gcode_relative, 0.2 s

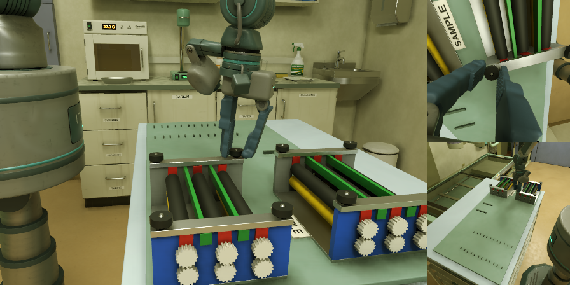R 471 -347 112, -8 5 -100, -83 54 10, 24. Base. Camera 296 -905 296, 24 93 -28, 97 -25 1

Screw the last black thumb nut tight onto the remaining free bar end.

G91 G1 X3.5 Y3.2 Z-0.1 A0.2 B-0.1 C-24.8 S0.0
